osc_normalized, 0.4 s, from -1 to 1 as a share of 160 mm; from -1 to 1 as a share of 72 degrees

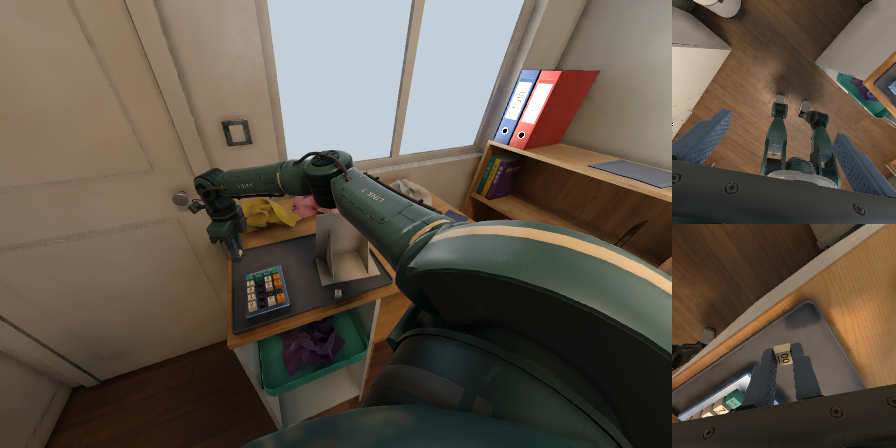R 617 -227 62, 1 0 -100, 65 -76 1, 18. L 381 171 335, 0 0 -100, 0 -100 0, 110. Base. Head -48 36. Camera 88 -65 502, 54 -60 -59, -74 -67 0

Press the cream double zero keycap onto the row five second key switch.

[-0.552, 0.130, 0.071, -0.005, 0.000, 0.143, 0.72, 0.000, 0.000, 0.000, 0.000, 0.000, 0.000, -1.00, 0.000, 0.000, 0.000, 0.000, 0.000]
